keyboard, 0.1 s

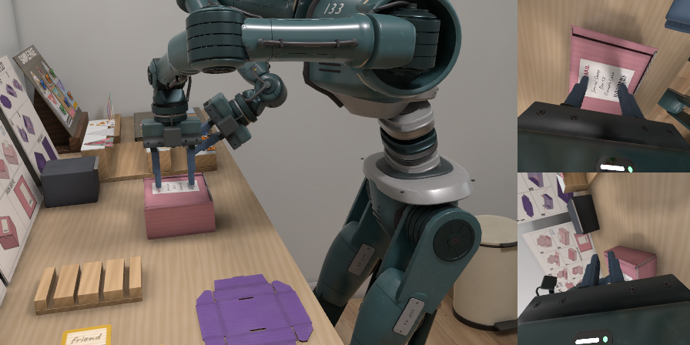R -164 339 1285, -85 52 -8, 51 86 9, 16. L -186 376 1176, -3 100 -1, 98 3 18, 54. Base. Camera 451, -2 30 95, 100 5 0

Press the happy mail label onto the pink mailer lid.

R> a12 r3 w12 k1 q1 z35 L> f3
